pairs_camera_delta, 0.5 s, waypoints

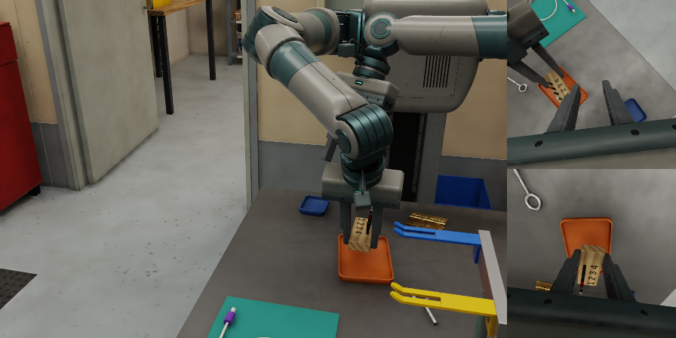R 200 128 973, 13 71 69, -95 -12 30, 39. L 168 -21 1040, -34 94 5, -70 -29 66, 40. Camera 598, -2 -91 -42

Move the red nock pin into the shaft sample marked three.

R: position x=+12 y=+44 z=+14 rotation rx=-0.5 ry=-3.7 rz=-1.5 grip=-39 | L: position x=+0 y=+0 z=+0 rotation rx=-0.1 ry=+0.0 rz=+0.0
